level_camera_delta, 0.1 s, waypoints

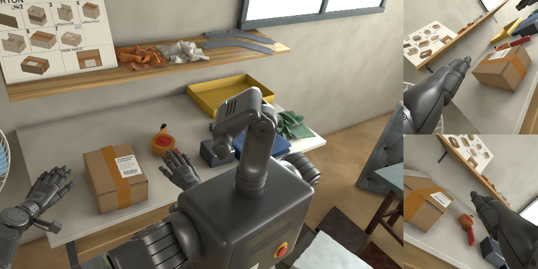R -7 846 845, -24 81 54, -44 -59 68, 28, tips 55 104 75, 26 140 101, 4 153 102, -17 145 98, -40 123 85. L -360 844 718, 7 86 50, -11 50 -86, 30, tips 56 -104 74, 27 -143 97, 4 -154 102, -18 -145 97, -40 -123 85. Base. Camera 1805, 6 60 80, 99 -10 0

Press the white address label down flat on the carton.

done
